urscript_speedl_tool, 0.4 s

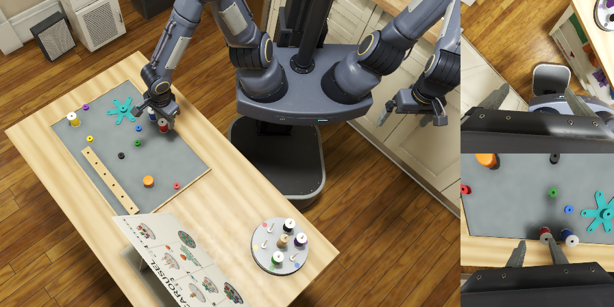R -163 1093 669, 0 100 0, -76 0 65, 45. L 513 890 560, 0 100 0, -100 0 -1, 110. Base. Camera 1185, 4 89 45, 100 -5 0

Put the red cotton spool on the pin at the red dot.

speedl(in_tool([-0.006, 0.041, 0.013, 0.00, 0.00, 0.00]), a=5) # right
rq_move(151) # right
speedl(in_tool([0.000, 0.001, 0.000, 0.00, 0.00, 0.00]), a=5) # left
rq_move(0) # left
set_base([0.000, 0.000, 0.000])
